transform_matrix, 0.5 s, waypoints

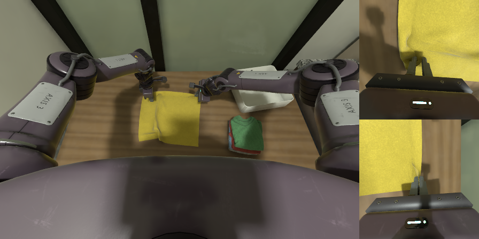R 612 -100 31, 41 28 -87, 91 -5 41, 2. L 594 163 19, 0 0 -100, -100 -8 0, 14. Base. Head 0 64. Camera 120 0 721, 43 0 -90, 0 -100 0
right matrix: -0.073 0.911 0.405 0.612 0.960 -0.046 0.277 -0.100 0.271 0.409 -0.871 0.031; gripper: 0.002
left matrix: 0.081 -0.997 0.001 0.594 -0.997 -0.081 0.002 0.163 -0.002 -0.002 -1.000 0.019; gripper: 0.014
base: 0.000 0.000 0.000
head: 0.002 1.118

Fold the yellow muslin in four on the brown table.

right matrix: -0.073 0.911 0.406 0.612 0.960 -0.046 0.277 -0.100 0.271 0.410 -0.871 0.031; gripper: 0.001
left matrix: 0.081 -0.997 0.003 0.593 -0.997 -0.081 0.002 0.163 -0.002 -0.003 -1.000 0.017
